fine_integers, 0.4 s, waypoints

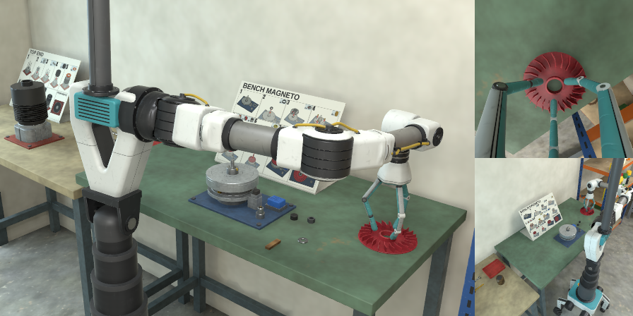R 376 -642 31, 0 0 -100, 19 -98 0, 52, tips 0 -33 199, 28 16 200, -28 16 200. Base. Camera -994 -1008 791, 79 48 -38, 53 -85 1
37552,-64192,3051,31265,2938,-7,5202,0,-3268,19940,2763,1599,19958,-2834,1615,19959,0,0,0

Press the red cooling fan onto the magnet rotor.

37696,-64291,1505,31262,2932,-4,5248,0,-3309,19981,2699,1577,19918,-2867,1626,19965,13,-1,1
